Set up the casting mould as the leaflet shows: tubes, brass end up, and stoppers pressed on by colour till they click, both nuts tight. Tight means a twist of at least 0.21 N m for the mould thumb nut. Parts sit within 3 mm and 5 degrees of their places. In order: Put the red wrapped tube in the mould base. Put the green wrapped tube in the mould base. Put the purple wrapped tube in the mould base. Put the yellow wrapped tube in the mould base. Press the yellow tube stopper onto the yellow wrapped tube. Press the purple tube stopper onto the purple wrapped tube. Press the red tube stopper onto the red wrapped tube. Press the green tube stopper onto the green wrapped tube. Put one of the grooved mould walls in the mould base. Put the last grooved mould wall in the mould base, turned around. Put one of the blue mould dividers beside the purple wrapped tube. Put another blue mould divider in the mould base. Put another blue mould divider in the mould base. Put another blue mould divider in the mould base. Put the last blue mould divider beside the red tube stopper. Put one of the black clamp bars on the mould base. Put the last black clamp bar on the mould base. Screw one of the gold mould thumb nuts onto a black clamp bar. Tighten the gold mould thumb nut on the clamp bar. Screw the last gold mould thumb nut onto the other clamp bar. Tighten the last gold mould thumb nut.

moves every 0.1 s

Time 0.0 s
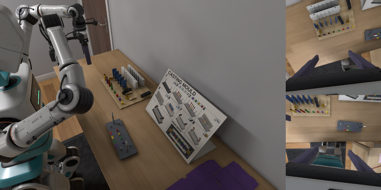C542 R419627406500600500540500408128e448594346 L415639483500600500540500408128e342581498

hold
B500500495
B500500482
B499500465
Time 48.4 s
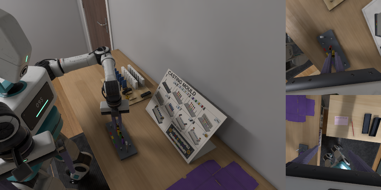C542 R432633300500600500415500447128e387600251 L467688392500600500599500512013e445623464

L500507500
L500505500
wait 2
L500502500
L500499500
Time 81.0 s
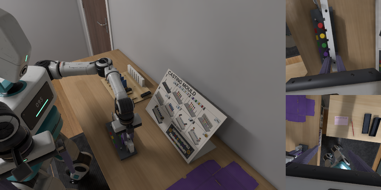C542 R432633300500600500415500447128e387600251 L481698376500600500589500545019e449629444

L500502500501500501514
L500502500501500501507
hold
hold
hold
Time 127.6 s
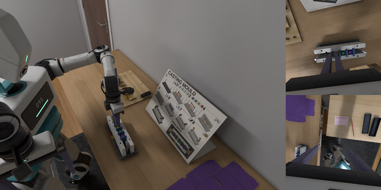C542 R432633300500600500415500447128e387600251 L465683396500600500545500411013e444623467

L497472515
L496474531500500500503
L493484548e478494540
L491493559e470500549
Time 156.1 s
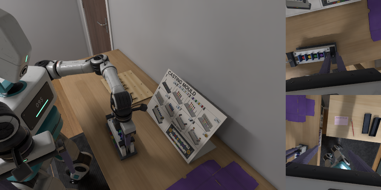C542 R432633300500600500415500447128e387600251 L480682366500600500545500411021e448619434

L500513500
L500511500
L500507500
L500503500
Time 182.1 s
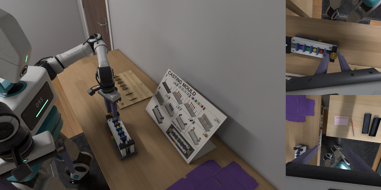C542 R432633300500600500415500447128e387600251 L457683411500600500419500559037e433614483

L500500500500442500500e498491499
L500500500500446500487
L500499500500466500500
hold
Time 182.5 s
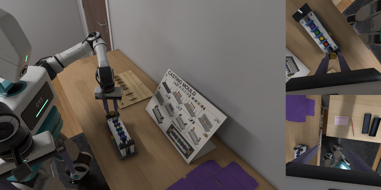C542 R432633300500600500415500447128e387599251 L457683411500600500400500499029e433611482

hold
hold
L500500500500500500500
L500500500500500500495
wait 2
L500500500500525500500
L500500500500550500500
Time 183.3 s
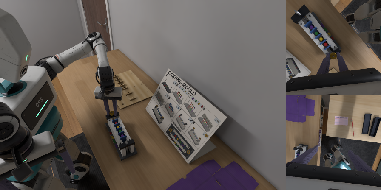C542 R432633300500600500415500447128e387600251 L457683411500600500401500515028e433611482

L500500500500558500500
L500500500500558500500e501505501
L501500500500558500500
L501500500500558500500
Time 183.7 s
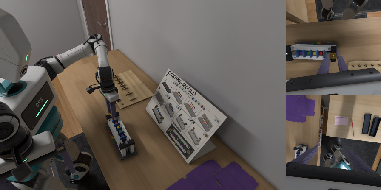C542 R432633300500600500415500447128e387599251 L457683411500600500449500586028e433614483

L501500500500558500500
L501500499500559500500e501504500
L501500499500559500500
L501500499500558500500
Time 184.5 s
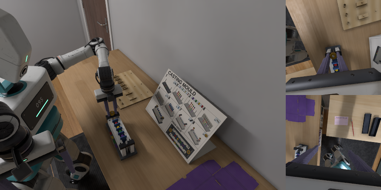C542 R432632300500600500415500447128e387600251 L457683412500600500591500541028e434619483

L500500499500558500500
L500500499500558500500e501502499
L500500499500559500500
L500500499500559500500
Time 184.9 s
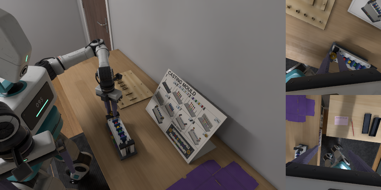C542 R432633300500600500415500447128e387600251 L457683412500600500583500445028e435621483

L500500499500559500500
L500500499500558500500e501503499
L500500499500558500500
L500501499500559500500
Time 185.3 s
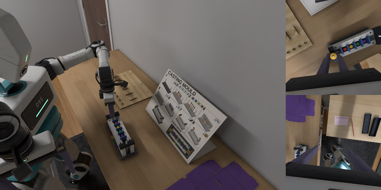C542 R432633300500600500415500447128e387599251 L457683412500600500509500400028e435623483

L500501499500559500500
L500501499500558500500e501501498
L500501499500558500500
L500501500500555500514
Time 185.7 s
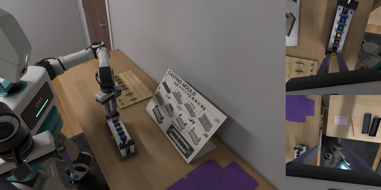C542 R432633300500600500415500447128e387600251 L457683411500600500428500431028e435625483

L500500500500534500509
L500500500500511500500
hold
hold
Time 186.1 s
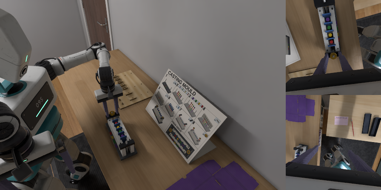C542 R432633300500600500415500447128e387600251 L457683411500600500410500456042e436626483

hold
hold
hold
L500500500500476500500
L500500500500452500500
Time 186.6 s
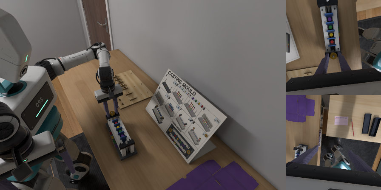C542 R432633300500600500415500447128e387599251 L457684411500600500418500443037e435626483

L500500500500445500500e499493500
L500500500500444500500
L500500500500444500500
L500500500500444501500
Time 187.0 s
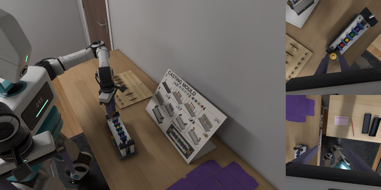C542 R432633300500600500415500447128e387600251 L457683411501600500489500401037e435624483

L500501500500443501500
L500501500500443500500
L500500500500444500500e498493502
L500499500500444500500
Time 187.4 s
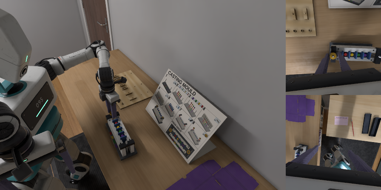C542 R432633300500600500415500447128e387600251 L457684411500600500569500427037e435622483

L500499500500444500500
L500500500500444500500
L500500500500444500500
L500500500500444499500e498493501
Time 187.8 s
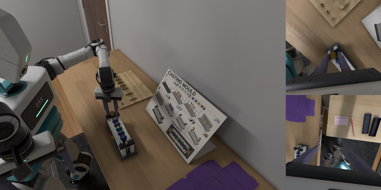C542 R432633300500600500415500447128e387600251 L457684411500600500600500505037e435621483

L500500500500444499500
L500500500499443500500
L500500500499443500500
L500500500500444500500e499493499
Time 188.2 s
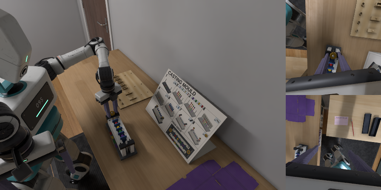C542 R432633300500600500415500447128e387600251 L457684411500600500561500580037e434618483

L500500499500444500500
L500500500500444500500
L500500500500444500500
L500500500500444500500e499493499
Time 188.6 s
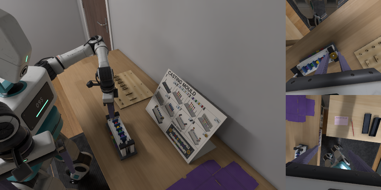C542 R432633300500600500415500447128e387600251 L457684411500600500479500598037e434616483

L500500500500444500500
L500500500500447500484
L500500500500467500500
hold
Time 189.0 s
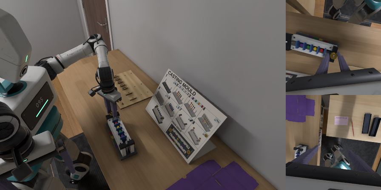C542 R432633300500600500415500447128e387600251 L457684411500600500420500560028e433614483

hold
L500500500500504500500
L500500500500523500492
L500500500500544500500e500502501
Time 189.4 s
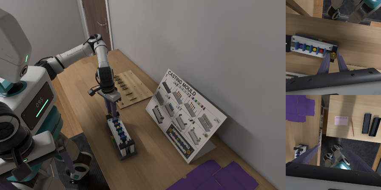C542 R432633300500600500415500447128e387600251 L457684411500600500430500571028e433614483

L500500499500552500500
L501500499500554500500
L501500499500554500500
L501500499500554500500
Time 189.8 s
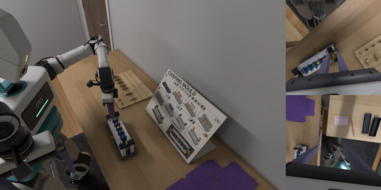C542 R432633300500600500415500447128e387600251 L457684412500600500503500600028e434617483

L501500499500554500500e501503500
L501500499500554500500
L501500499500554500500
L500500499500554500500
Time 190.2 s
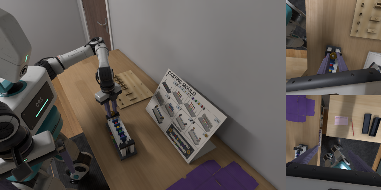C542 R432633300500600500415500447128e387599251 L457684412500600500576500565028e434619483

L500500499500554500500
L500500499500554500500e500502501
L500500499500554500500
L500500499500554500500
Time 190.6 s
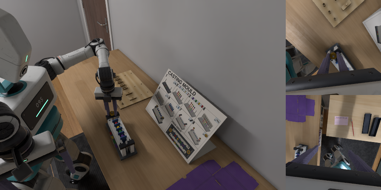C542 R432633300500600500415500447128e387600251 L457684412500600500599500488028e435620483

L500500499500554500500
L500500499500554500500
L500500499500555500500e500502501
L500500499500555500500
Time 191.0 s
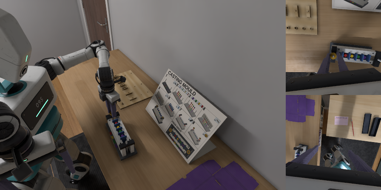C542 R432633300500600500415500447128e387599251 L457684412501600500558500419028e435622483

L500500499500554500500
L500500499500555500500
L501500499500555500500
L500500499500552500500e501501498
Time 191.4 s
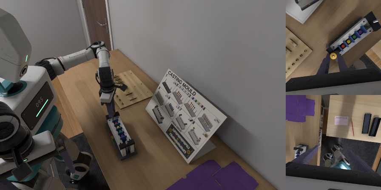C542 R432633300500600500415500447128e387599251 L457684412500600500480500402029e435625483

L500500499500532500500
L500500499500512500500
hold
hold
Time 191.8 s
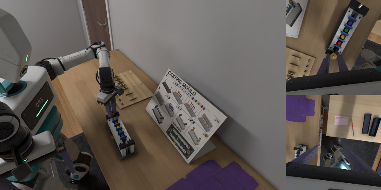C542 R432633300500600500415500447128e387600251 L457684411500600500453500412028e435624483

L500500500500500500514
L500500500500500500509
hold
hold
L500499500
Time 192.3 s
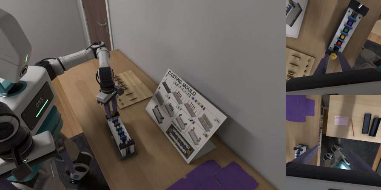C542 R432633300500600500415500447128e387600251 L457684411500600500453500412037e435625483

L500493500
L499485501
L498482509500498500500
L497483520500493500500
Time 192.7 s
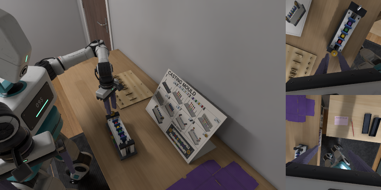C542 R432633300500600500415500447128e387600251 L457678414500600500455500410037e434622484

L494491533500482500500
L492501544500470500504
L492507547500459500500
L492509544500452501500
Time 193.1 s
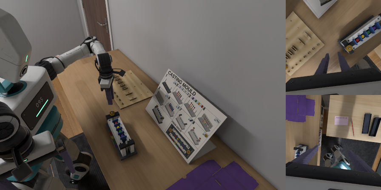C542 R432633300500600500415500447128e387600251 L453678433501600500506499400040e422624498

L493508540500449501500e466503526
L493508538500449501500
L493507538500449501500
L493508538501448501500
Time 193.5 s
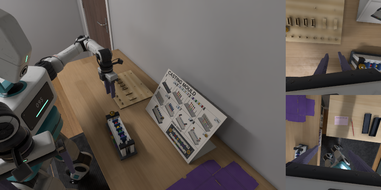C542 R432633300500600500415500447128e387600251 L450681448500600499568499427041e406626508

L494508538501448500500
L494508538501449500503
L493507538500449500500
L494507538500448500500
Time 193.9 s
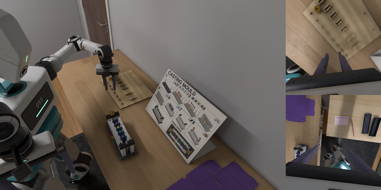C542 R432633300500600500415500447128e387600251 L447685467500600499600500507041e391630514

L494507538500448500500
L493508538501449500503
L493508538501449500496
L494507538500449500500
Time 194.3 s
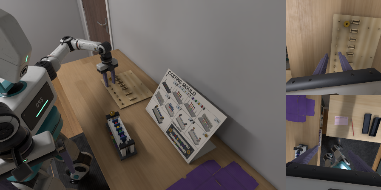C542 R432633300500600500415500447128e387600251 L444688484500600500564500576044e378632516

L494507538500448500500
Re501500500 L493508538500448501506e480505500
L493508541500449500500
L493509545501452500500
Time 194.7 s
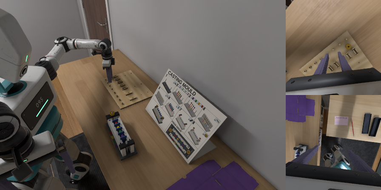C542 R432633300500600500415500447128e387600251 L441692502500600499491501600040e368633516

L491511547501461500500
L492512544501472500500
L495513532501484500500
L498512518501494500500
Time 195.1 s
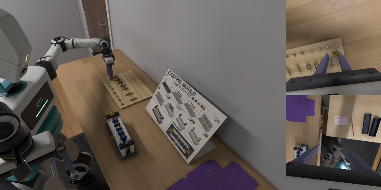C542 R432633300500600500415500447128e387600251 L438697518500600500455500589040e363633516

L499507507
L499502502
hold
hold
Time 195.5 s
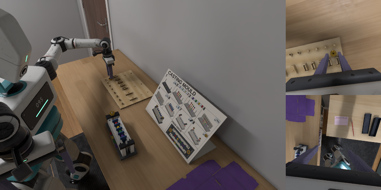C542 R432633300500600500415500447128e387600251 L437698519500600500455500589040e362633516

L499506500
L498512500
L499514500
L500512500500500500460
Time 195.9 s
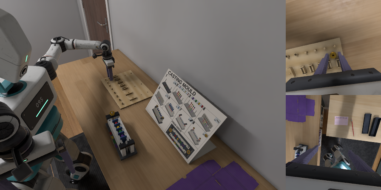C542 R432633300500600500415500447128e387600251 L437703519500600500455500589040e362633516

L500507500
L500502500
hold
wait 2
L501499499
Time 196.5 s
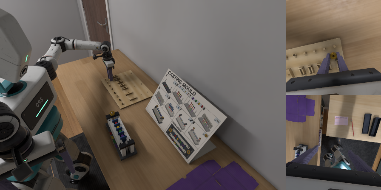C542 R432633300500600500415500447128e387600251 L437704519500600500455500589028e362633516

L502493498e501504499
L506487494
L516486481500498500500
L526486467500497500500
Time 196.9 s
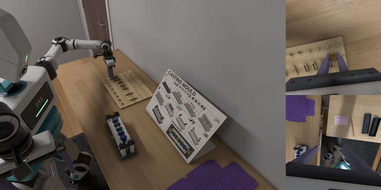C542 R432633300500600500415500447128e387600251 L440700515500600500454500589028e365633516

L532488457500495500500
L535489452499491500500
L534490449499488500500
L533490447500486500500
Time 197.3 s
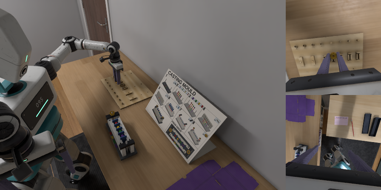C542 R432633300500600500415500447128e387600251 L455695495500600500443500582028e383631516

L531490446500485500500
L529489446499484500500
L526489445499483499500e544492482
L524489444500483499500e544489478
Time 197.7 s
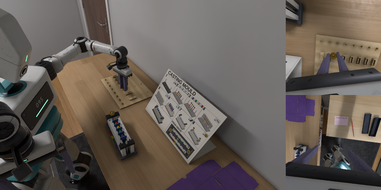C542 R432633300500600500415500447128e387600251 L468690471500600500425500566028e404629509

L522489443500483499500e542488475
L520490441499483500500e543491470
L517489441499484500500e539491468
L514490441500484500500e537493465
